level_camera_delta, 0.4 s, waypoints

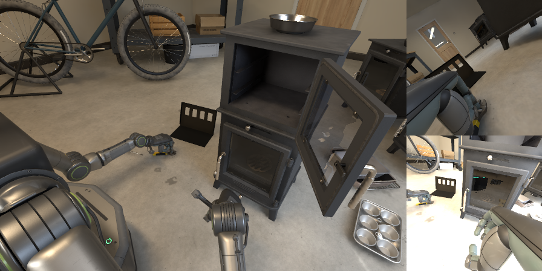R 53 658 461, -34 90 25, 59 0 81, 11, tips 21 35 128, 21 76 130, 8 52 89, -12 48 78, -26 46 71. L -175 896 1053, 29 93 23, -72 38 -58, 0, tips 25 -52 95, 21 -57 148, 7 -52 89, -12 -48 78, -27 -46 71. Camera 921, 2 59 81, 100 -3 0

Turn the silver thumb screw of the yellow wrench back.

R500500500500500500499t500500500i500500500m500500500r500500499l500500500 L497503500t499500500i500500500m500500500r500500500l500500500
